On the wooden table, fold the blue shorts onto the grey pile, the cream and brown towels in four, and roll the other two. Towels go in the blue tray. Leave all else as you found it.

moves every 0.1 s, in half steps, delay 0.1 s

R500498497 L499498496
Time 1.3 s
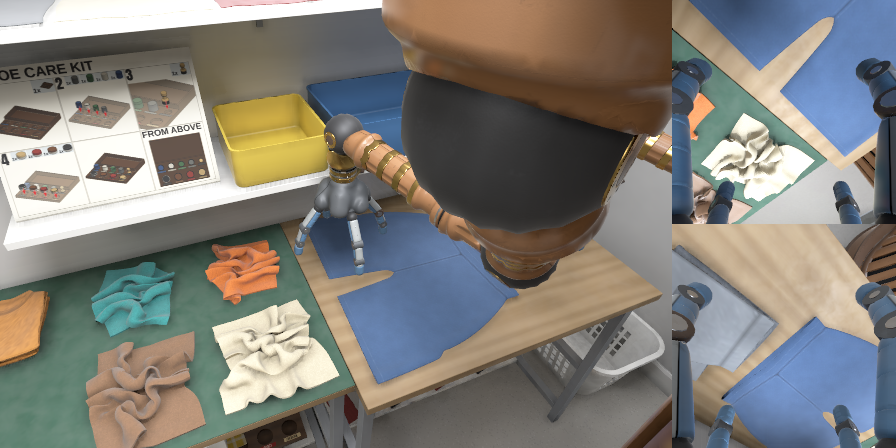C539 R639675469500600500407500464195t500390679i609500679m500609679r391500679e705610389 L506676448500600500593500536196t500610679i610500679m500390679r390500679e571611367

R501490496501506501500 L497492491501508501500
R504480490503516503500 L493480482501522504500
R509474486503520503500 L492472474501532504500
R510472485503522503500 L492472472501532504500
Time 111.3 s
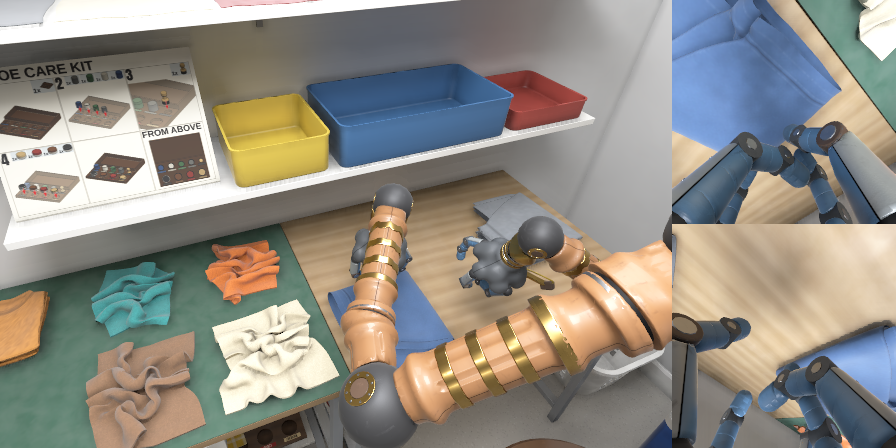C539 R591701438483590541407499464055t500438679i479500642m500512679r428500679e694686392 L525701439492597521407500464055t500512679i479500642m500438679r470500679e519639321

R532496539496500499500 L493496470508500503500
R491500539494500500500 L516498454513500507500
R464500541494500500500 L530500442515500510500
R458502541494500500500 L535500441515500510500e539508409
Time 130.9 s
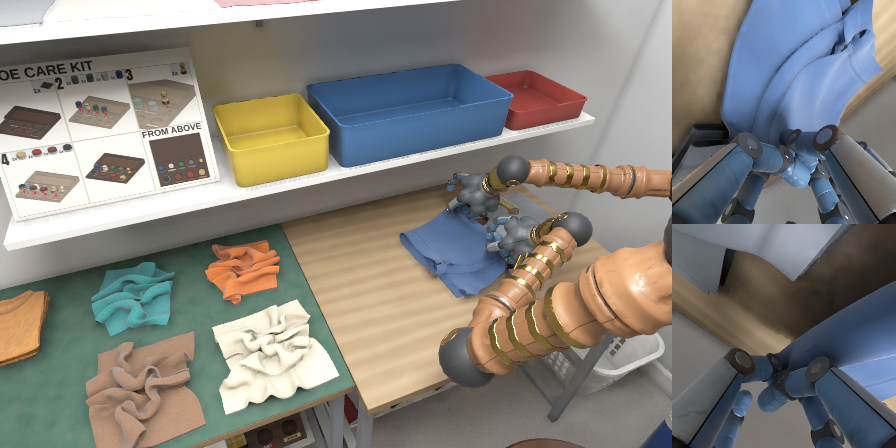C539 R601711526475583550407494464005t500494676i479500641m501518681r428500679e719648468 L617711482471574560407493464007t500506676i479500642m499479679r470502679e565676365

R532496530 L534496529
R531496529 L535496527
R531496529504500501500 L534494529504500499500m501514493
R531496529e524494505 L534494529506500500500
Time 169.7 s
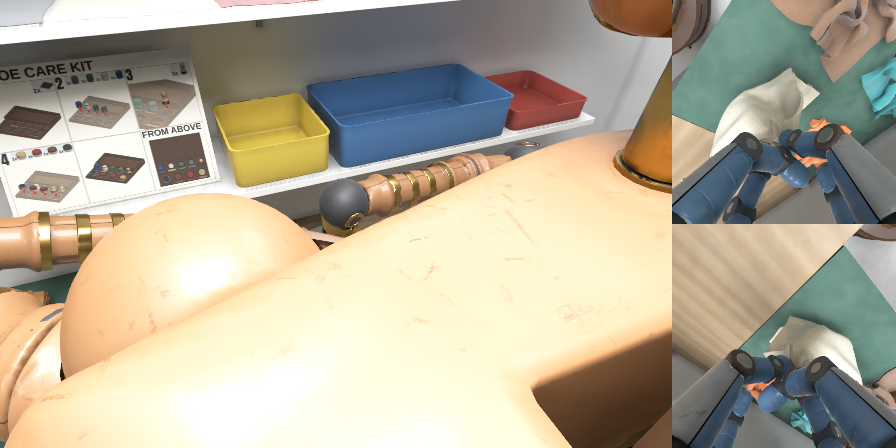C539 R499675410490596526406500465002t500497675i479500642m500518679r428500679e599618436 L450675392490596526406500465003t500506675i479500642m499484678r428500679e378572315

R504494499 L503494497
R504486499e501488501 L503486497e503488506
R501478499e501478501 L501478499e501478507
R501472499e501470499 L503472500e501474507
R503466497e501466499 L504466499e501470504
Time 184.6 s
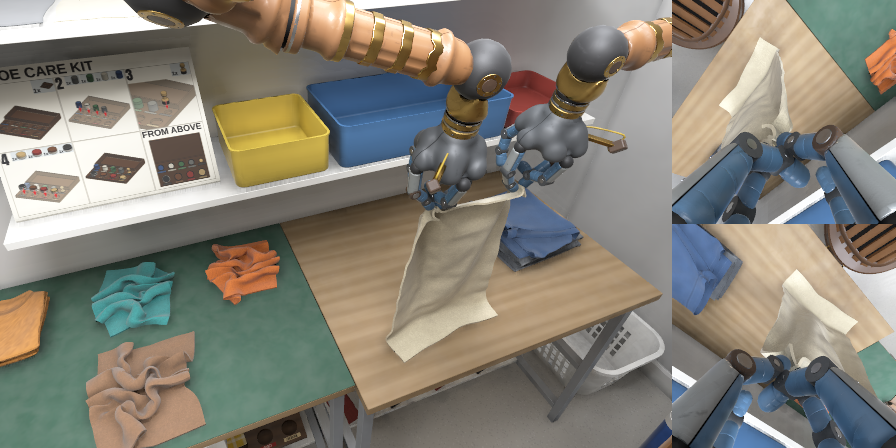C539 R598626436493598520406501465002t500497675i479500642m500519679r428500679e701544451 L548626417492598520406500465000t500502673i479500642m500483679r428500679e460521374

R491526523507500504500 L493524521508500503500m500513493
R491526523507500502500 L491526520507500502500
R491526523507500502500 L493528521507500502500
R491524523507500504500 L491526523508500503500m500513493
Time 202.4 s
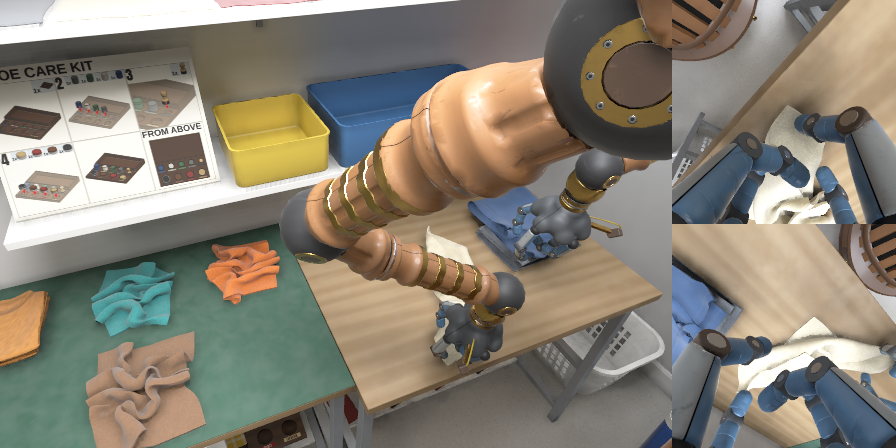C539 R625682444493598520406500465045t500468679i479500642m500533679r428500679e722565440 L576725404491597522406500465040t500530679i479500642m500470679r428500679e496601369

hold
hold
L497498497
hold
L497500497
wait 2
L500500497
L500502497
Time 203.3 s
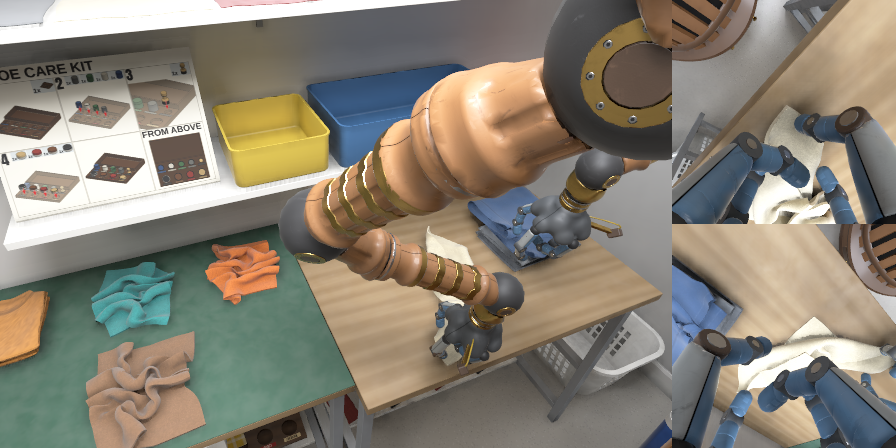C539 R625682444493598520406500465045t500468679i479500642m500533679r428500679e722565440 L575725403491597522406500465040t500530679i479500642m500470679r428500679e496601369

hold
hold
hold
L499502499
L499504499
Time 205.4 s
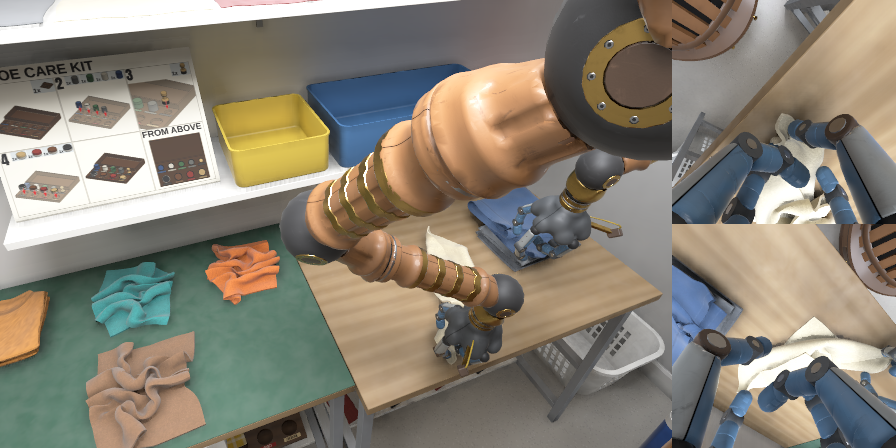C539 R625682444493598520406500465045t500468679i479500642m500533679r428500679e722565440 L576726403491597523406500465020t500520679i479500642m499480679r428500679e496601369

hold
Lt500484494m501513494
Lt500485493m501512494
hold
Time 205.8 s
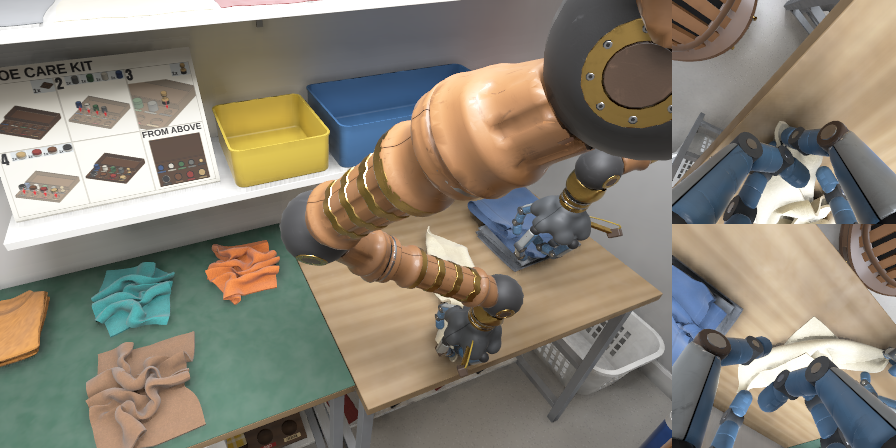C539 R625682444493598520406500465045t500468679i479500642m500533679r428500679e722565440 L575726403491597522406500465003t500509676i479500642m499486677r428500679e496602369

hold
hold
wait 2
L493486498
L486468500
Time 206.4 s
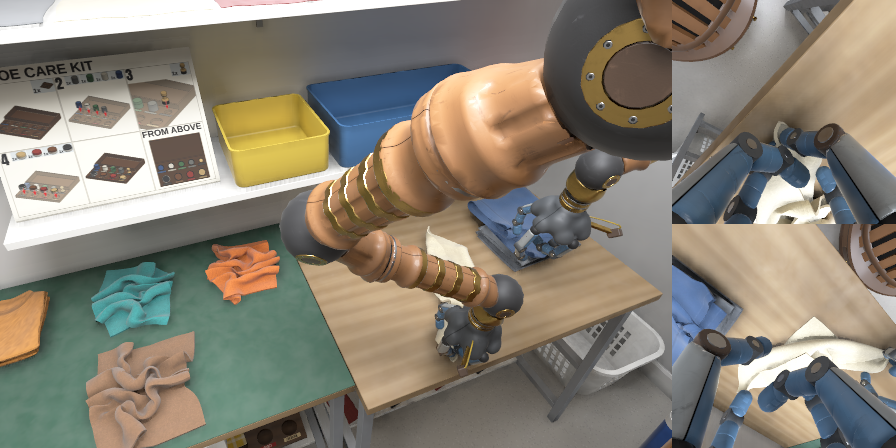C539 R625682444493598520406500465045t500468679i479500642m500533679r428500679e722565440 L575726403491597522406500465002t500507676i479500642m499486677r428500679e496602369

L482462501
L483462500
L482462498
L482462498e477472511
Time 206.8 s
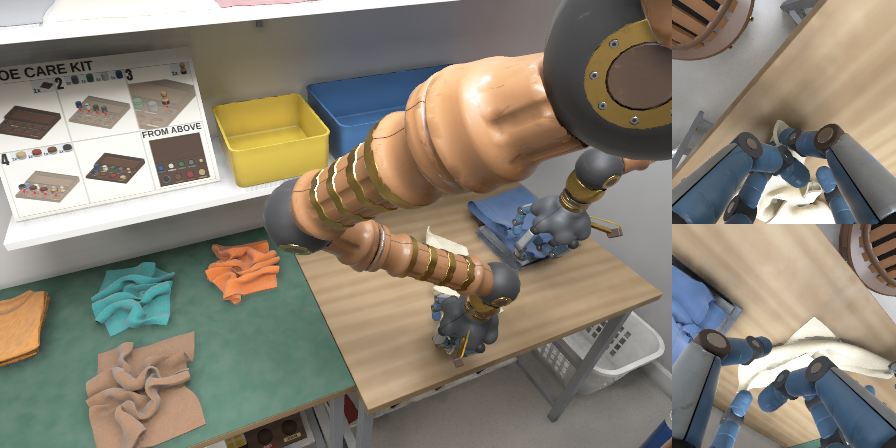C539 R625682444493598520406500465045t500468679i479500642m500533679r428500679e722565440 L571718404491597523406500465002t500507676i479500642m499486677r428500679e491597369

L483462500
L482464501
L473472507
L466480511
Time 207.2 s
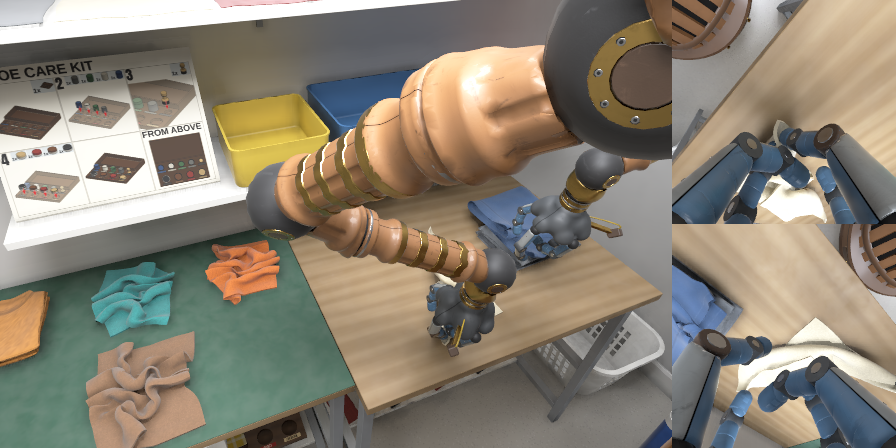C539 R625682444493598520406500465045t500468679i479500642m500533679r428500679e722565440 L567710405491597523406500465002t500507676i479500642m499486677r428500679e485591370

L463484514
L463484514
L464482515
L464482515
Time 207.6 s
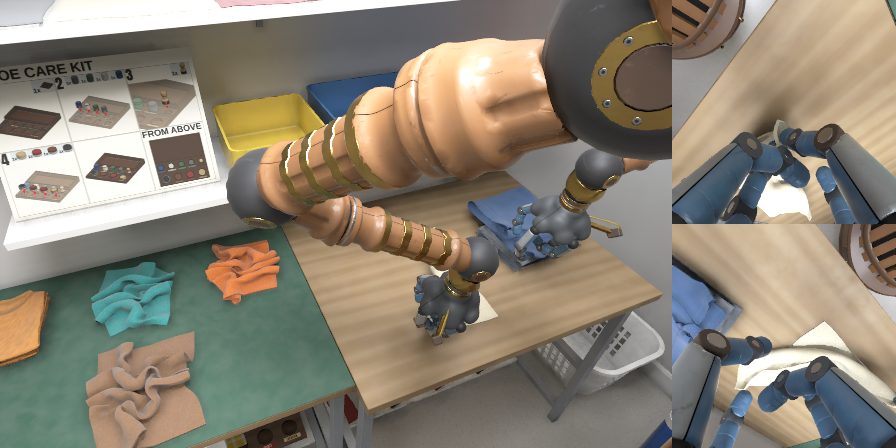C539 R625682444493598520406500465045t500468679i479500642m500533679r428500679e722565440 L559706408491597522406500465002t500507676i479500642m499486677r428500679e479586370

L463482514
L466484511
L479490507
hold
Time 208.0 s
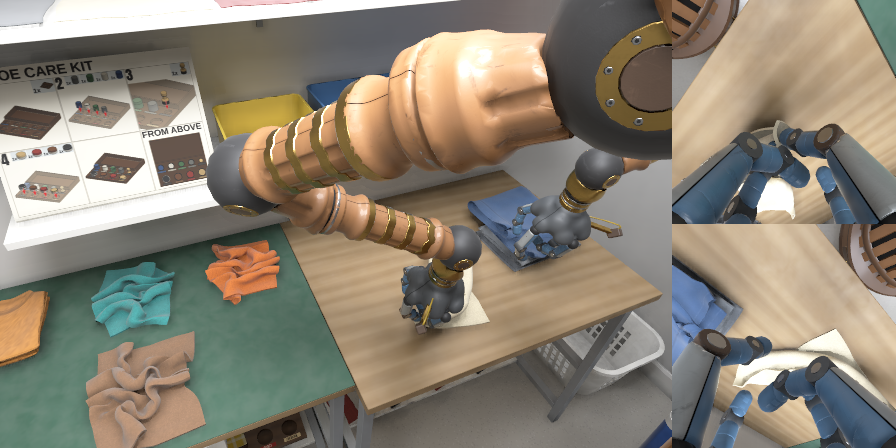C539 R625682444493598520406500465045t500468679i479500642m500533679r428500679e722565440 L552702411491597522406500465002t500507676i479500642m499486677r428500679e474580369

hold
hold
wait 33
Rt500502500m500497500
hold
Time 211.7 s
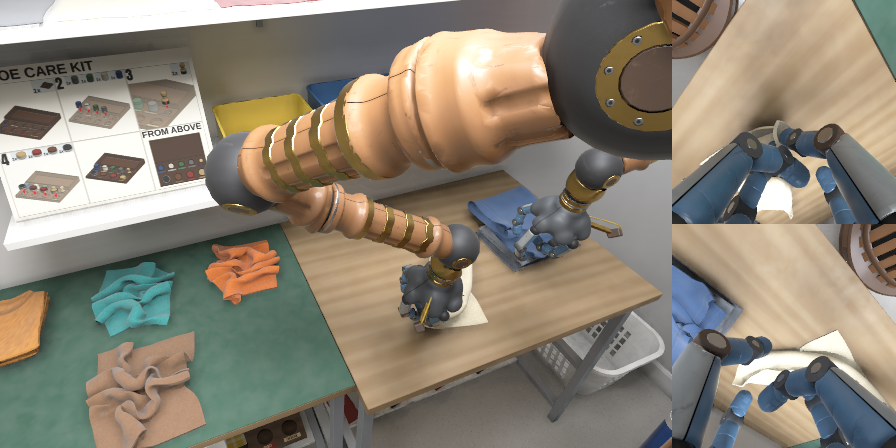C539 R625682444493598520406500465045t500468679i479500642m500533679r428500679e722565440 L552702412491597522406500465002t500507676i479500642m499486677r428500679e473579369

Rt500502500
hold
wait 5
R482518484500504500500
R464538471501506499500
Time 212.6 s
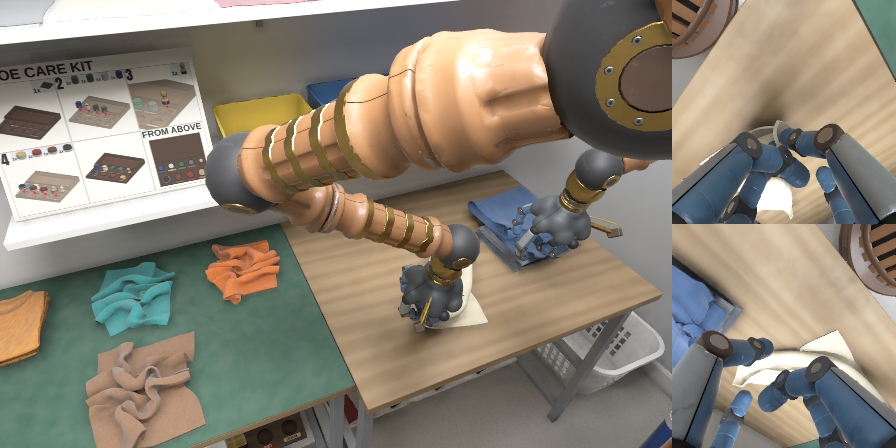C539 R625682444493598520406500465040t500470679i479500642m500530679r428500679e722565440 L552702412491597522406500465002t500507676i479500642m499486677r428500679e473579369

R458544466503508500500
R458542466503508500500
R459542464503508500500
R459542464501508501500
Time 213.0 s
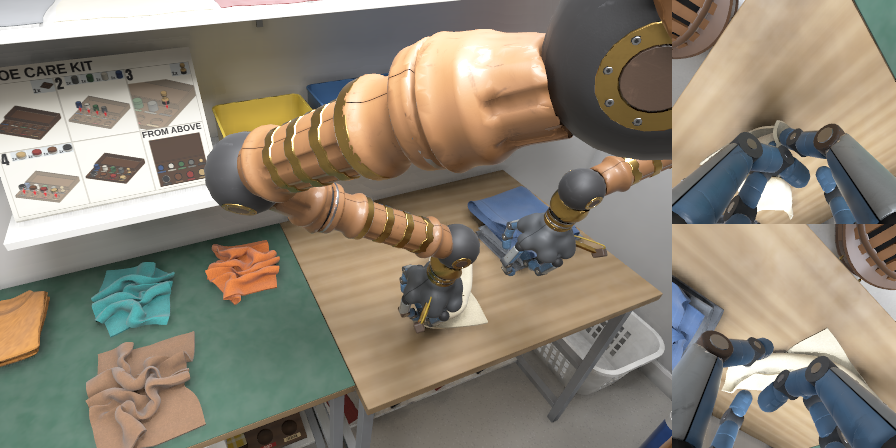C539 R617691438494598521405501470040t500470679i479500642m500530679r428500679e714578438 L551702412491597522406500465002t500507676i479500642m499486677r428500679e473579369

R459542467501506501500
R461544468503506500500
R462544467503508500500
R461542466501508501500
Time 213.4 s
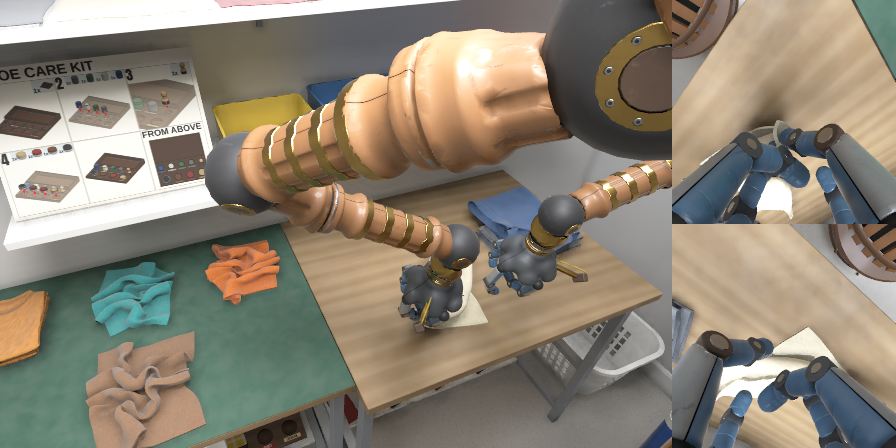C539 R608701431495597522403500476040t500470679i479500642m500530679r428500679e704590434 L551702412491597522406500465002t500507676i479500642m499486677r428500679e473579369

R458542466501508501500
R461540468503506500500
R475534483
R486530497
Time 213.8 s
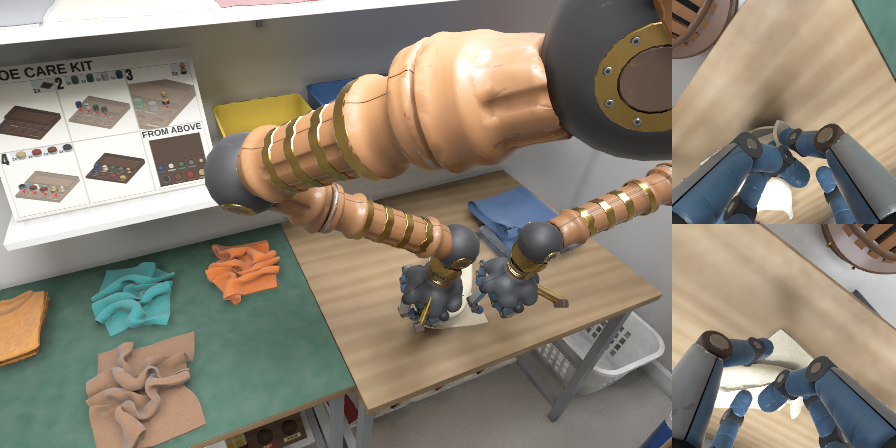C539 R599711424496597524402501481040t500470679i479500642m500530679r428500679e694601428 L551702412491597522406500465002t500507676i479500642m499486677r428500679e473579369

R491528503
R493528501
R491528503
R493526504
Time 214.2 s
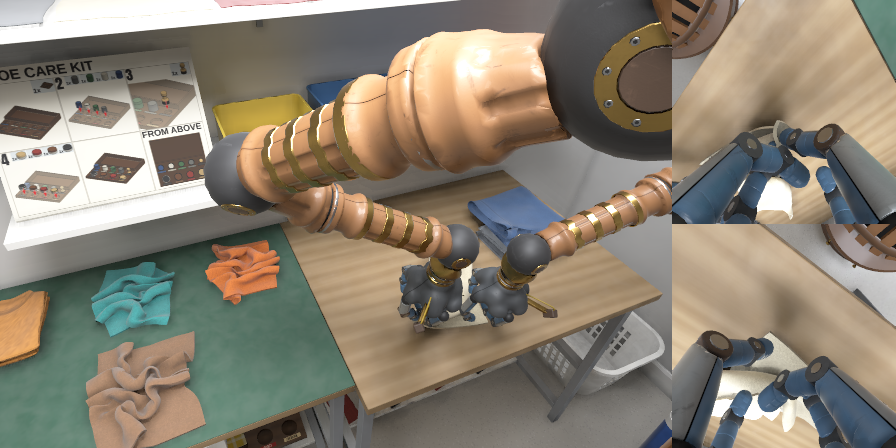C539 R596718424496597524402501481040t500470679i479500642m500530679r428500679e690604425 L551702412491597522406500465002t500507676i479500642m499486677r428500679e473579369

R494518508
R496508513
R497504514
R497506514
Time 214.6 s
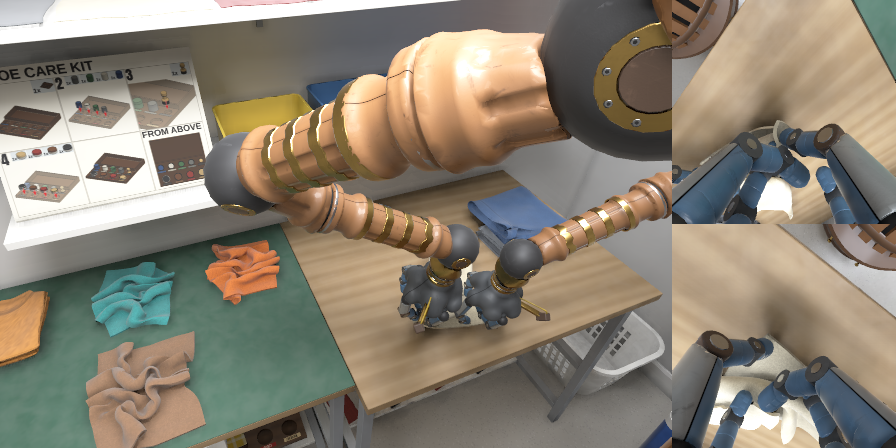C539 R594723427496597524402501481040t500470679i479500642m500530679r428500679e688606425 L551702411491597522406500465002t500507676i479500642m499486677r428500679e473579369

R497506517
R498506516
hold
hold
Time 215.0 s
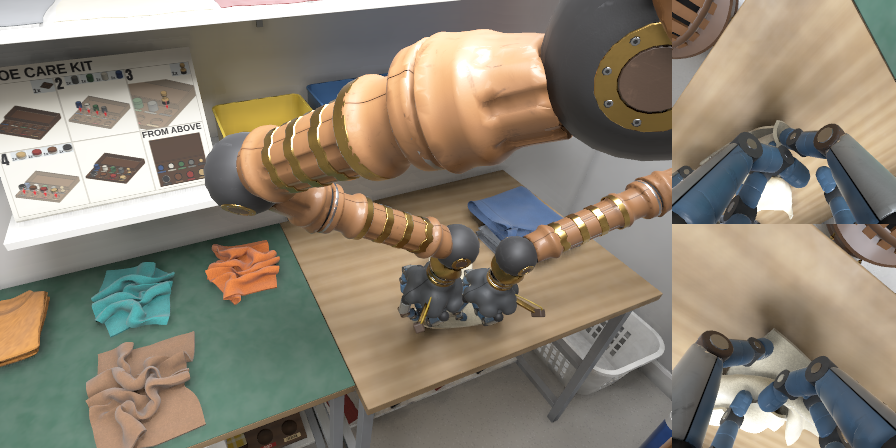C539 R593724430496597524402501481040t500470679i479500642m500530679r428500679e686606425 L551702412491597522406500465002t500507676i479500642m499486677r428500679e473579369

R500498500
hold
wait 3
R503500500
hold
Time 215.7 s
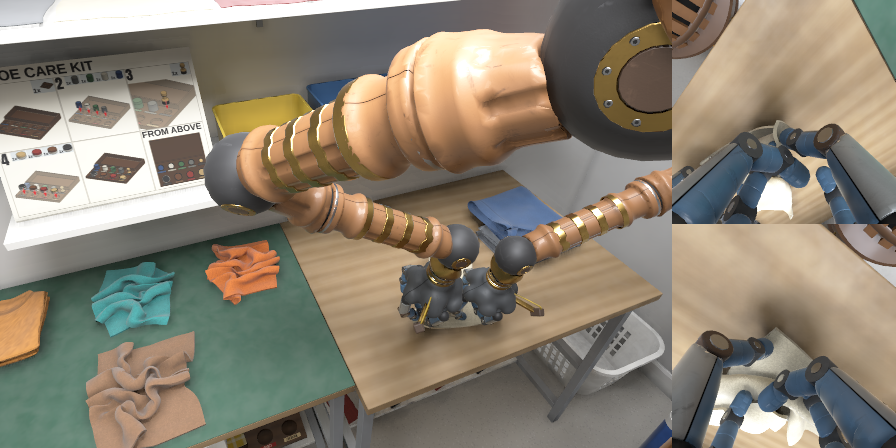C539 R593725431496597524402501481040t500470679i479500642m500530679r428500679e686606425 L551702412491597522406500465002t500507676i479500642m499486677r428500679e473579369

hold
hold
R500500497
R500502497
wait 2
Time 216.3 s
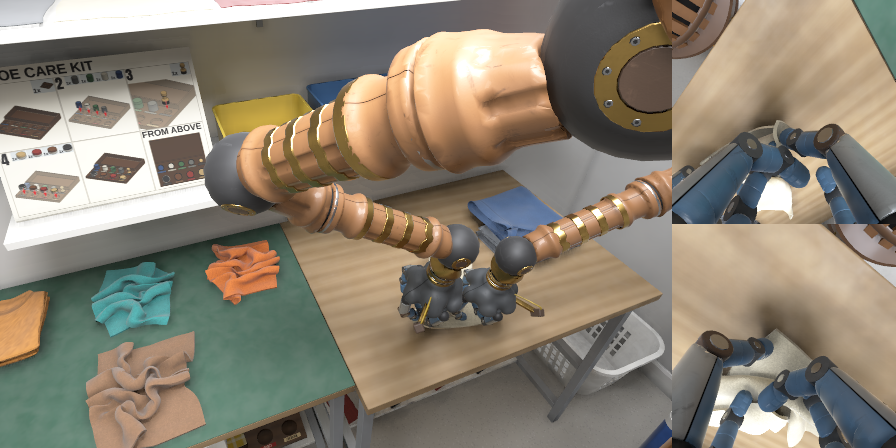C539 R594725431496597524402501481040t500470679i479500642m500530679r428500679e686606425 L551702412491597522406500465002t500507676i479500642m499486677r428500679e473579369

hold
R501500499
R501502499
hold
hold
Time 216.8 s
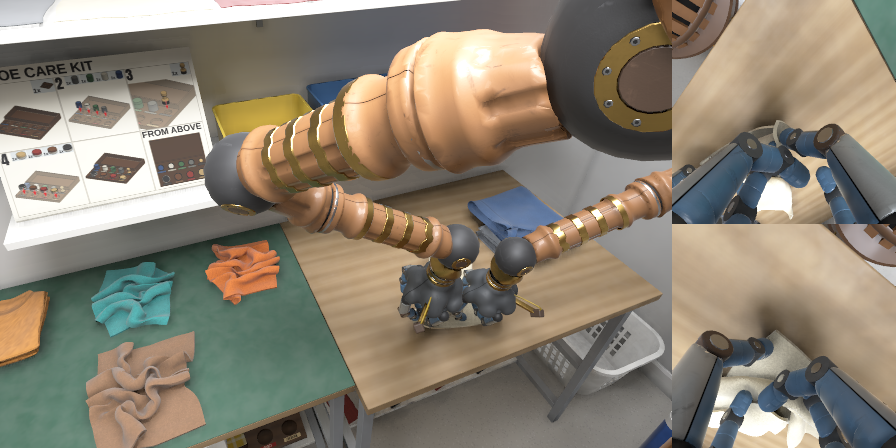C539 R594725431496597524402501481040t500470679i479500642m500530679r428500679e686606425 L551702412491597522406500465002t500507676i479500642m499486677r428500679e473579369

hold
R501502499
hold
hold
R501500499
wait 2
R501502499
R501504499
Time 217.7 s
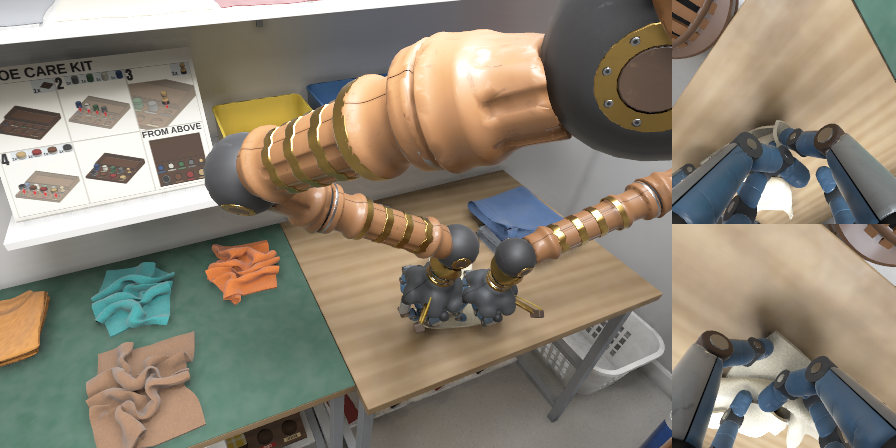C539 R594726431496597524402500481040t500470679i479500642m500530679r428500679e686606425 L551702412491597522406500465002t500507676i479500642m500486677r428500679e473579369

hold
hold
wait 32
L500510500
L500522503
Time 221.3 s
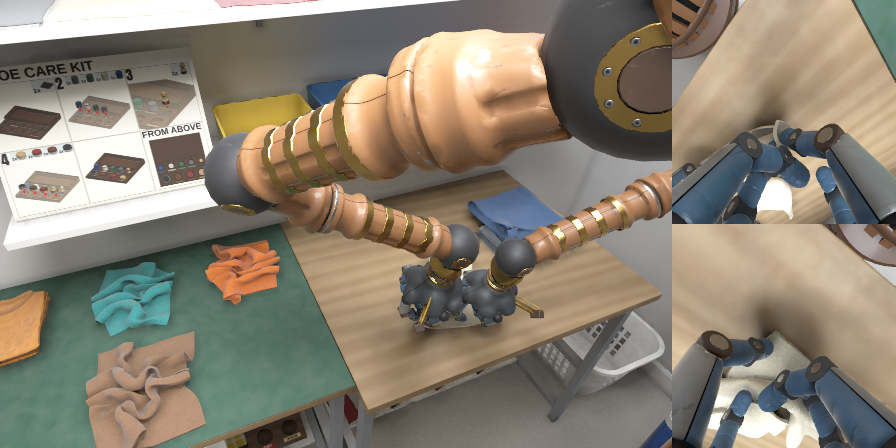C539 R594726431496597524402500481040t500470679i479500642m499530679r428500679e686606425 L551702411491597522406500465002t500507676i479500642m500486677r428500679e473579369

L499528504
L499528504
L500526503
L500526503
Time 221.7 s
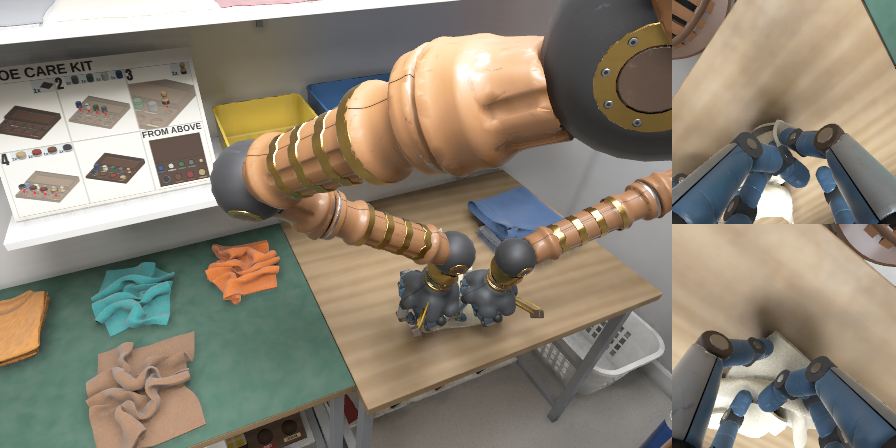C539 R594726431496597524402500481040t500470679i479500642m499529679r428500679e686606425 L551708413491597522406500465002t500507676i479500642m500486677r428500679e475582369

L497526503
L499524501
L500514500
hold
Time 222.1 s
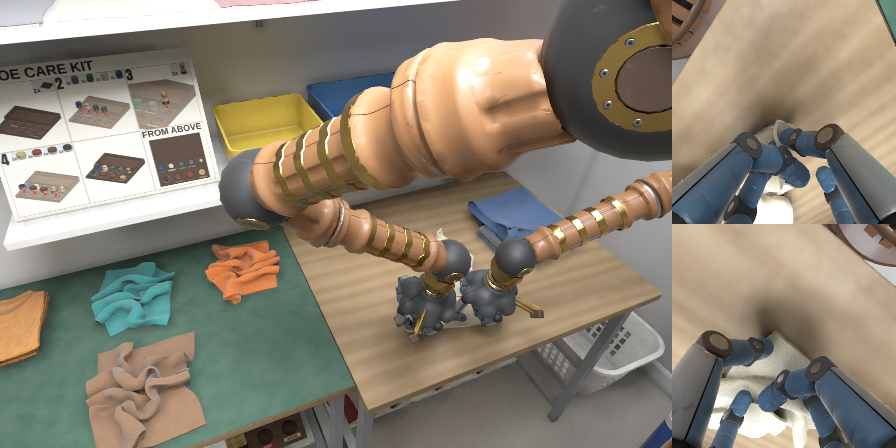C539 R594726431496597524402500481040t500470679i479500642m499529679r428500679e686606425 L550714414491597522406499465002t500507676i479500642m500486677r428500679e478585369

hold
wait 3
L503498500
hold
hold
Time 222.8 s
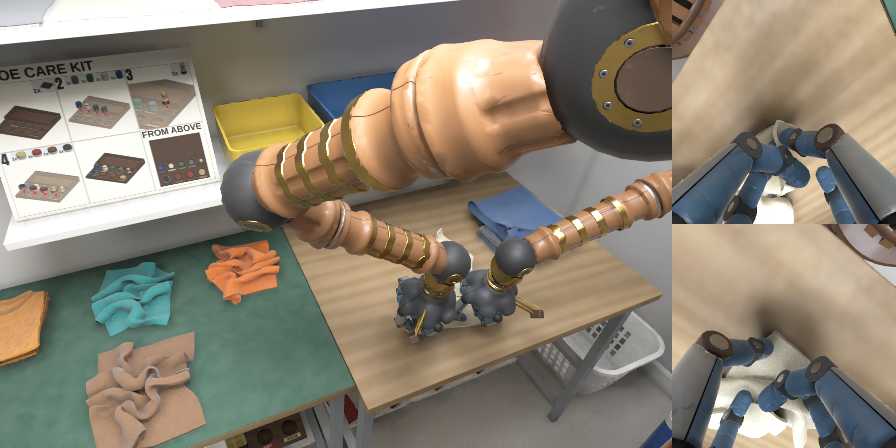C539 R594726431496597524402500481040t500470679i479500642m499529679r428500679e686606425 L551715414491597522406500465002t500507676i479500642m500486677r428500679e478586369

hold
Rt500510500m501493500
hold
Rm501493500
R501502499m501494500
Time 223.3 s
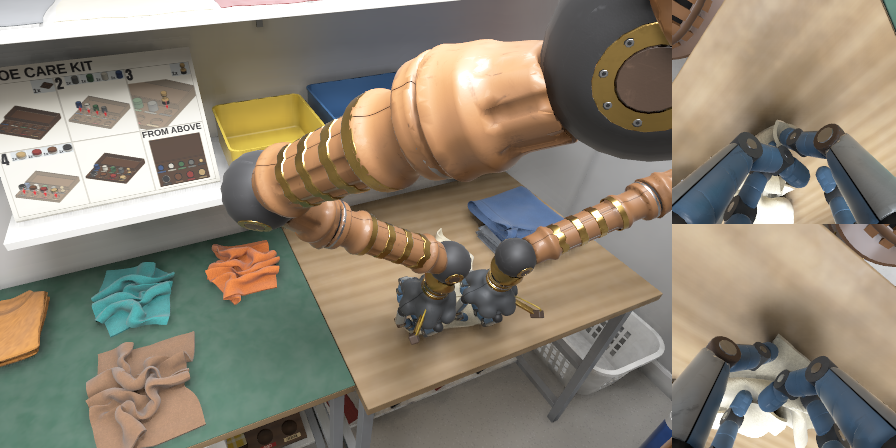C539 R594726431496597524402500481026t500479679i479500642m499524679r428500679e686606425 L551715414491597522406500465002t500507676i479500642m500486677r428500679e478586369

hold
hold
hold
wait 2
Rt500514496m501490497
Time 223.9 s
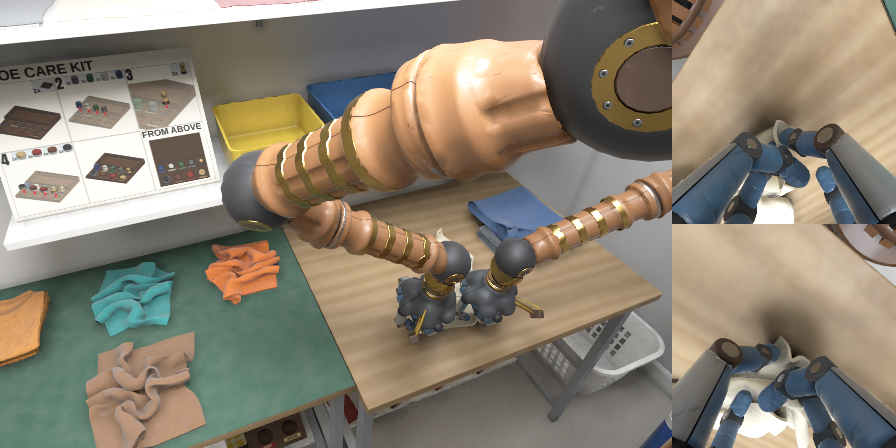C539 R594726431496597524402500481020t500480679i479500642m499519679r428500679e686606425 L551715414491597522406500465002t500507677i479500642m500486677r428500679e478586369

Rt500516494m501487494
Rt500517493m501487493
Rt500515493m500487493
hold
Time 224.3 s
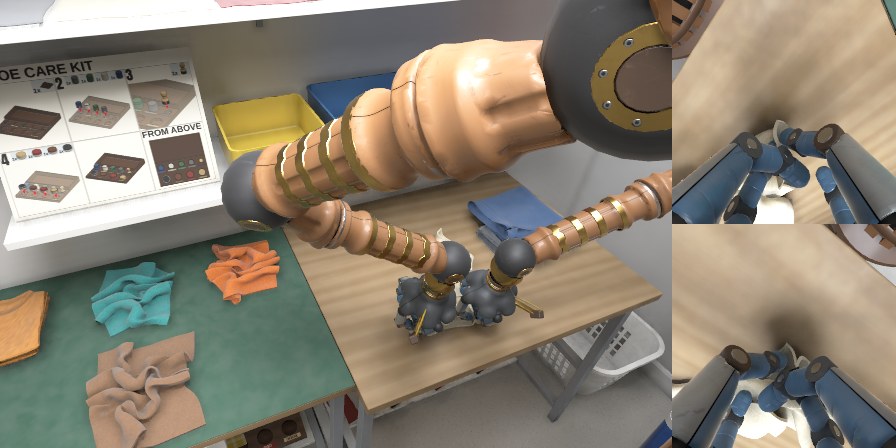C539 R594726431496597524402501481002t500491676i479500642m500514677r428500679e686606425 L551715414491597522406500465002t500507677i479500642m500486677r428500679e478586369

Rt500513492m500487493
hold
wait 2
R500476500500498500500 L499482501e496484513
R500452503500496500500 L499466504e489476514
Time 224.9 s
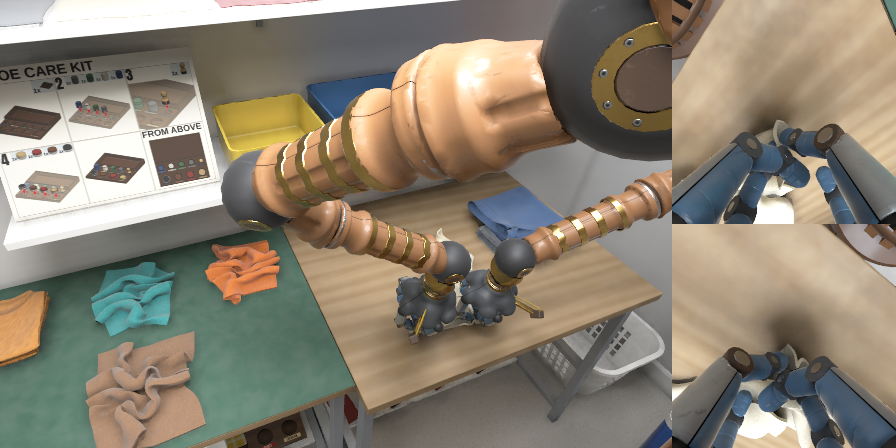C539 R594726431496597524402501481002t500493677i479500642m500514677r428500679e686606425 L551714414491597522406500465002t500507677i479500642m500486677r428500679e478586369

R500446506500494500500 L499460504
R500448503500494500500e508470528 L499462504
R500446503500494500500e508470528 L499462504
R500446506500494500500 L499462504
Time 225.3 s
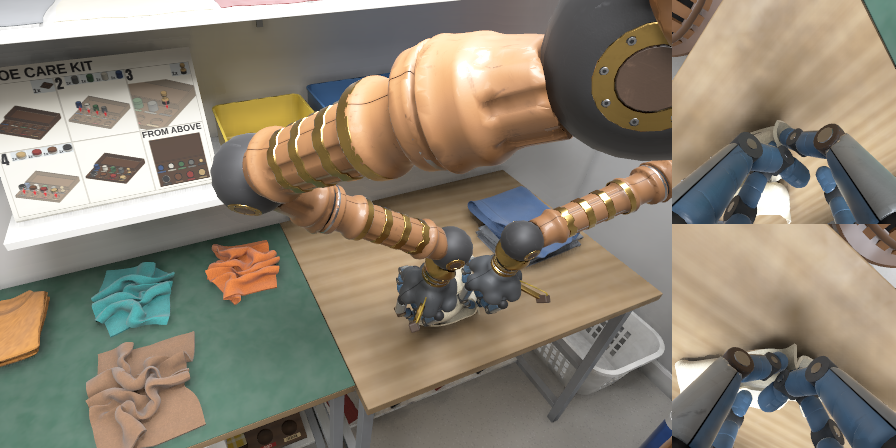C539 R593714432494597524403500477002t500493676i479500642m500514677r428500679e689601430 L550706416491597523406500465002t500507677i479500642m500486677r428500679e475580371

R500446506500494500500 L499460504
R500446503500492500500 L499460504
R500448503499492499500 L499462504
R500448503499494499500 L499462504
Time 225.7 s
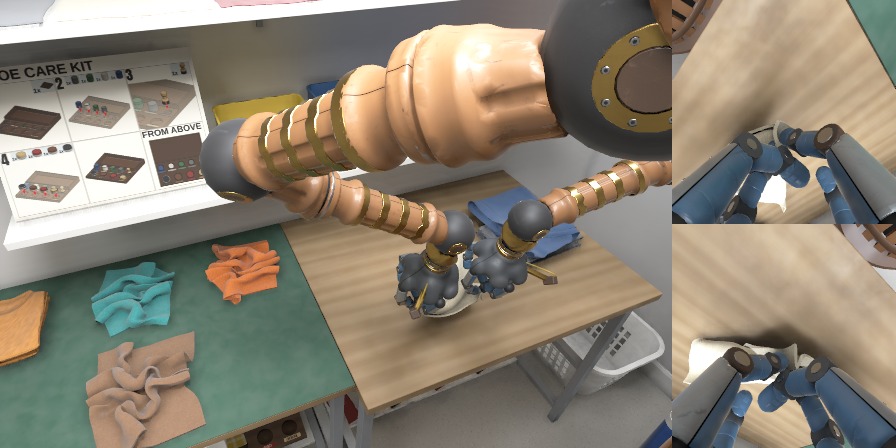C539 R593702433493597524404500471002t500493676i479500642m499514677r428500679e692595435 L550697417491597523406500465002t500507677i479500642m500486677r428500679e472576372

R500446506501494499500 L499462504
R499446504500494500500 L499462504
R500448503500494500500 L499462504
R500450503500494500500 L499464504m500513493e494474511
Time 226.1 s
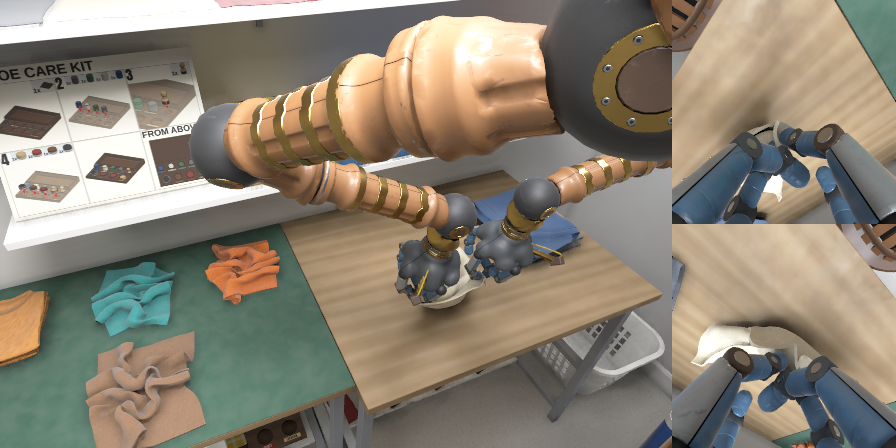C539 R593690435492597523406500467002t500493676i479500642m499514677r428500679e695589439 L549689418491597522406500465002t500507677i479500642m500486677r428500679e470571372

R500468503 L499478501
hold
hold
hold
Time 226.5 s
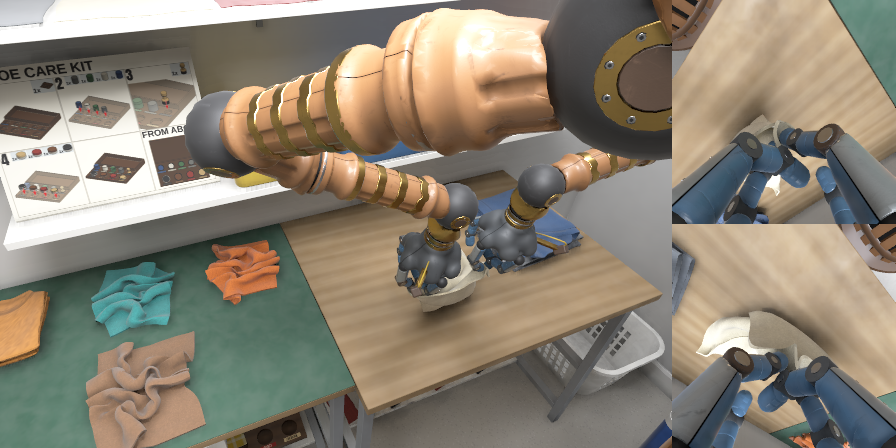C539 R593684435491597523406500465002t500493676i479500642m499514677r428500679e696585442 L549685419491597522406500465002t500507677i479500642m500486677r428500679e468567373

hold
hold
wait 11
R501472496 L501472496499500499500
R501446496499500499500 L501446496497500500500
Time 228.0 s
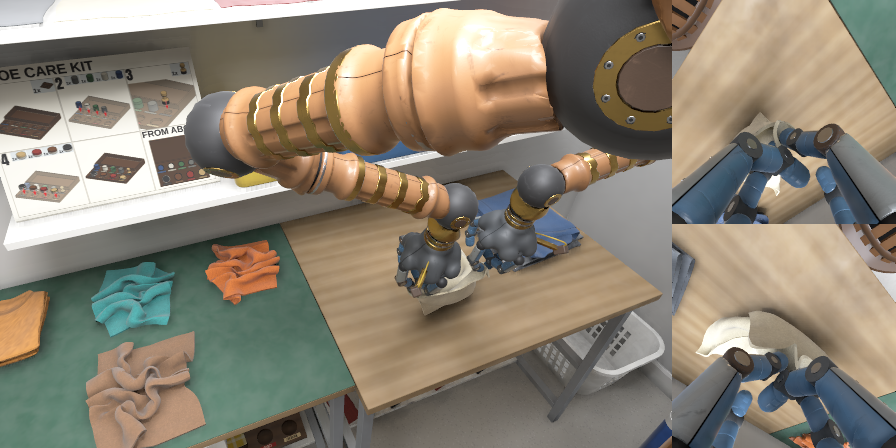C539 R593685435491597523406500465002t500493676i479500642m499514677r428500679e696585442 L549685419491597522406500465002t500507677i479500642m500486677r428500679e468567373

R501440496497500497500 L501438496497500500500
R500442494496500499500 L503440494497500500500
R500440494 L501440496497500500500
R501440496499500499500 L501440496496500499500e489460508
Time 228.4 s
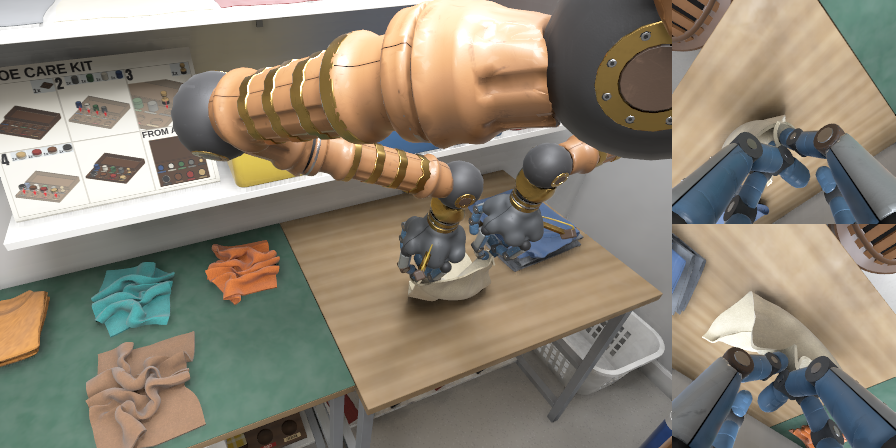C539 R593672434492598521406500465002t500493676i479500642m499514677r428500679e697581444 L549672418492597521406500465002t500507677i479500642m500486677r428500679e465560374

R503440494497500497500 L501440496e490458510
R503440494 L502440493497500500500e490460507
R501440496496500499500 L503440494496500499500e491462506
R501440496 L501442496e491462506
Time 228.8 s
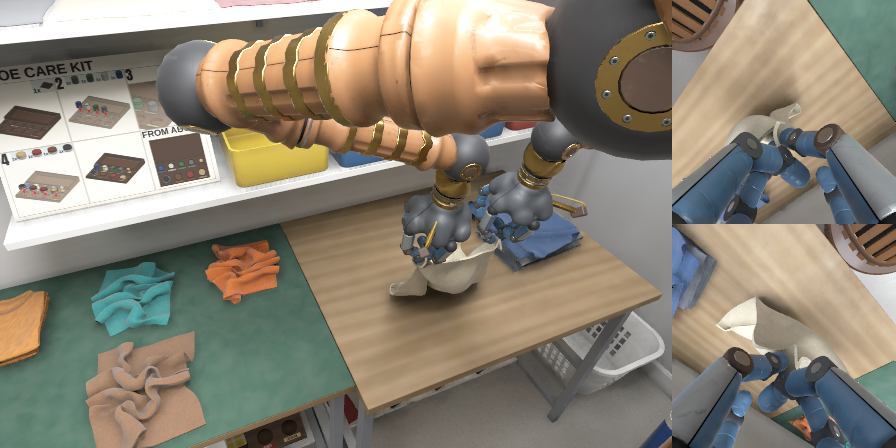C539 R594659434493598519406500465002t500493676i479500642m499514677r428500679e698576447 L549659417493598519406500465002t500507677i479500642m500486677r428500679e463552375

R501440496499500499500 L501442496497500500500
R500444494499500499500 L501444496497500500500
R501468496 L501466496
R500490497499500499500
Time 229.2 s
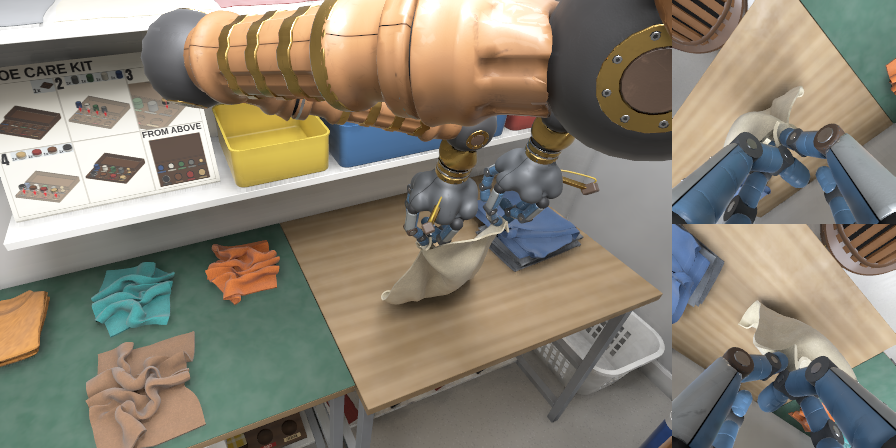C539 R594646433494598517406500465002t500493676i479500642m499514677r428500679e698571450 L550646417493598516406500465002t500507677i479500642m500486677r428500679e460544376

hold
hold
hold
R501494499e499488504 L501492496
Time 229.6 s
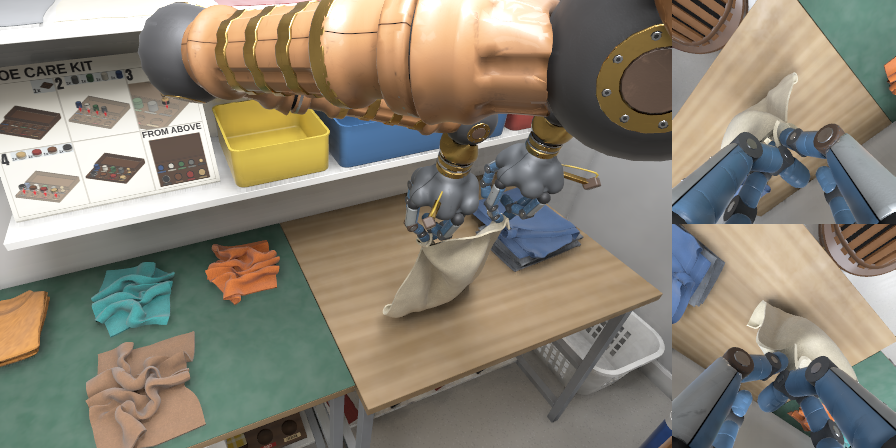C539 R594644433494598516406500465002t500493676i479500642m499514677r428500679e697571450 L550645417493598516406499465002t500507677i479500642m500486677r428500679e460543376

R501482499e499478504 L501480496e500480500
R501468496e499468501 L501468499e501468501
R501458496e500460500 L501458499e500458500
R500448497e499454501 L500448497e500452500
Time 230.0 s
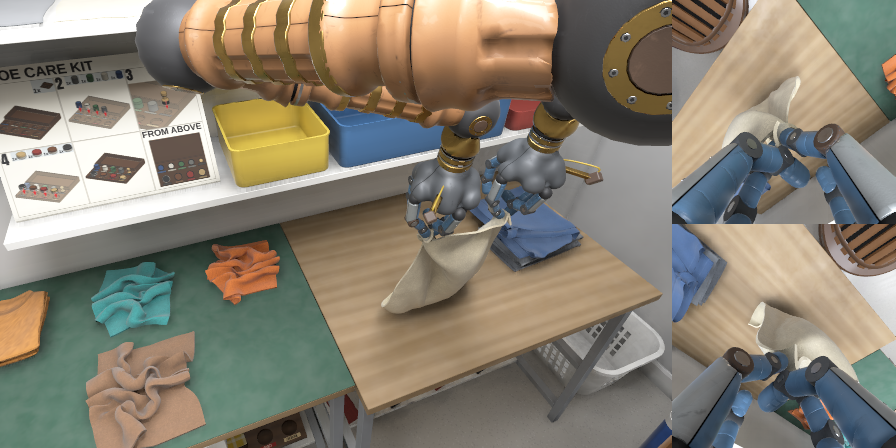C539 R594641433494598516406500465002t500493676i479500642m499514677r428500679e697566451 L550641417493598516406499465002t500507677i479500642m500486677r428500679e460539376

R500446497e497452503 L500446497e497450500
R501454499e499456501 L500454497e500454500
R501458499e500458500 L501458499e500458500
R500456497e499458501 L501456499e500458500
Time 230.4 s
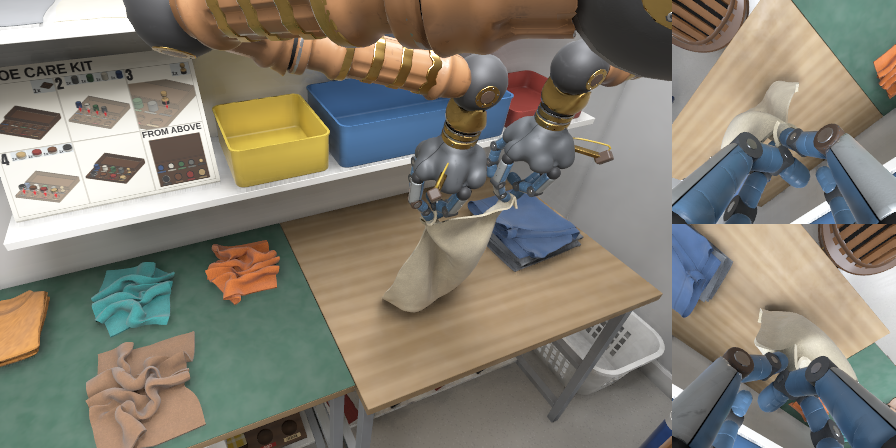C539 R594629433494598516406500465002t500493676i479500642m499514677r428500679e697556451 L550630416493598516406499465002t500507677i479500642m500486677r428500679e460528376

R500458497e499458501 L500460497e500458500
R500458497e499458501 L500458497e500458500
R500458497e500458500 L501456499e500458500
R501462496e500460500 L500462497e501460501
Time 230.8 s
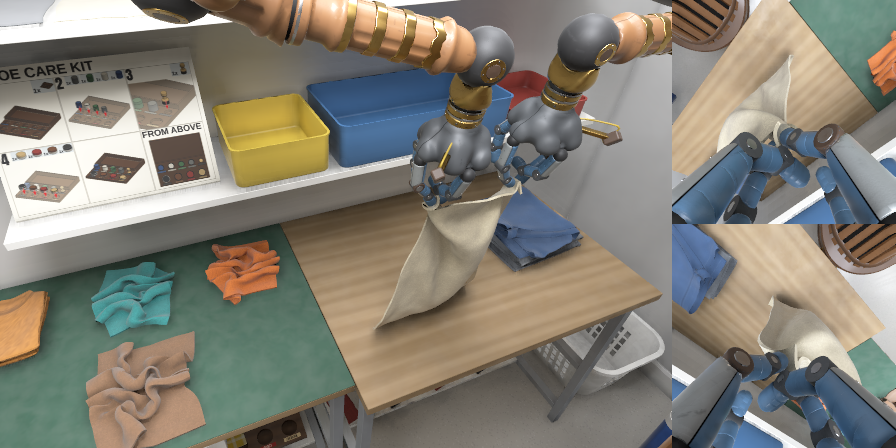C539 R594620433494598516406500465002t500493676i479500642m499514677r428500679e697547451 L550621417493598516406499465002t500507677i479500642m500486677r428500679e460519376

R503474497e500466497 L501476496e501468501
R501488499e499482499 L503488497
hold
L500498497
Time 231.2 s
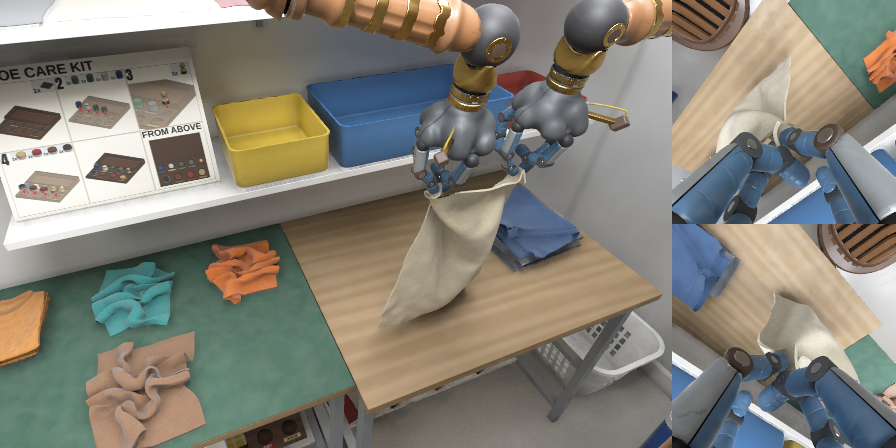C539 R594614433494598517406500465002t500493676i479500642m499514677r428500679e697540450 L550615417493598516406499465002t500507677i479500642m500486677r428500679e461512376

hold
hold
R503492492 L503492492499500499500
R506484486499500499500 L506484486
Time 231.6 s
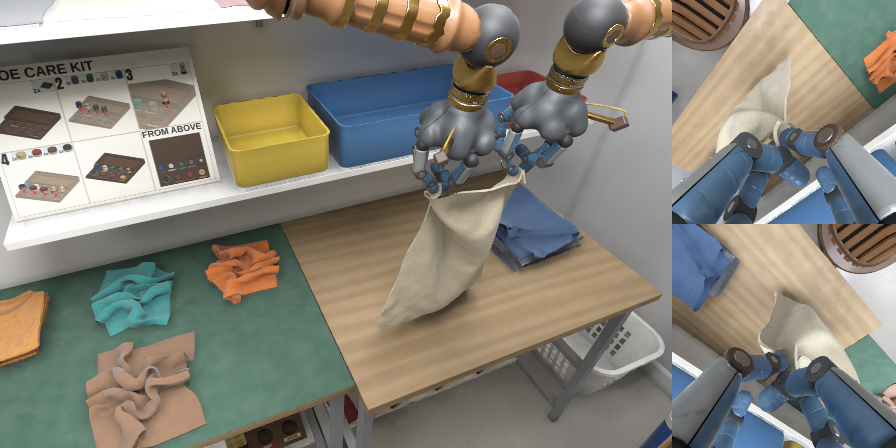C539 R594615433494598516406500465002t500493676i479500642m499514677r428500679e697540450 L550615417493598516406499465002t500507676i479500642m500486677r428500679e460513376

R506482483 L506482483497500500500
R503482483497500500500 L504482484
R504484484 L506482486499500499500
R506484486499500499500 L507484485
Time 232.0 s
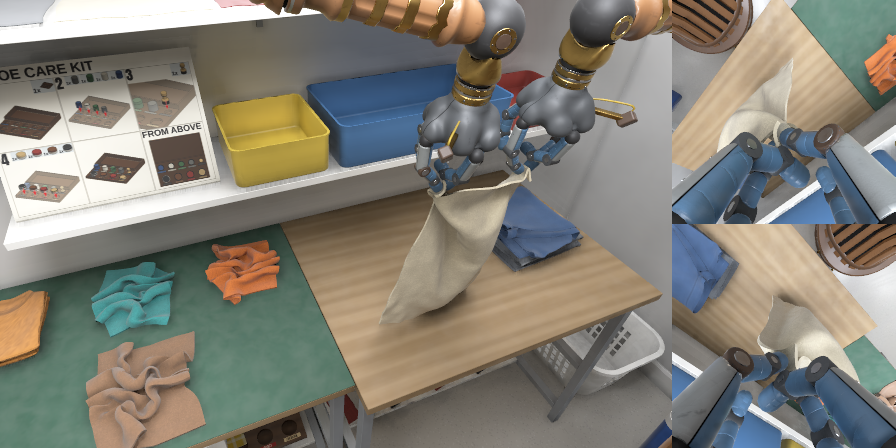C539 R595611430494599515406500465002t500493676i479500642m499514677r428500679e697539451 L551612414494599514406499465002t500507676i479500642m500486677r428500679e460511376

R504484484499500499500 L504484484497500500500
R504484484497500500500 L504484484497500500500
R504484484497500500500 L506482483499500499500
R504482484497500497500 L506482483499500499500
